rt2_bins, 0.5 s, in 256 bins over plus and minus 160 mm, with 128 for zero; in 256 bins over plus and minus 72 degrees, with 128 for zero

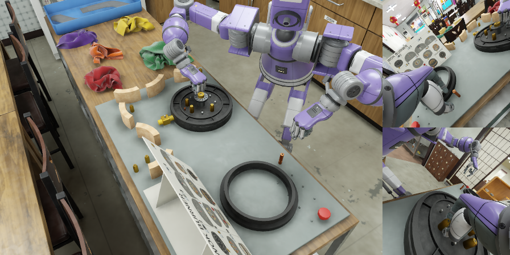R 321 -282 57, 8 12 -99, 25 96 13, 0, tips 9 34 122, 16 54 126, 6 44 61, -10 43 55. L 481 169 147, 0 0 -100, -70 71 0, 15, tips 15 -26 125, 16 -68 125, 7 -43 74, -10 -40 66. Base. Camera 1280 175 967, -61 -32 -73, -43 90 -4

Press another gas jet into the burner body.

0 128 128 146 128 128 128 255 127 122 130 126 134 132 128 128 128 128 128 128 128 128 128 128 128 128 215 128 128 128 128 128 128 128 128 128 128 128 128 128 128 128
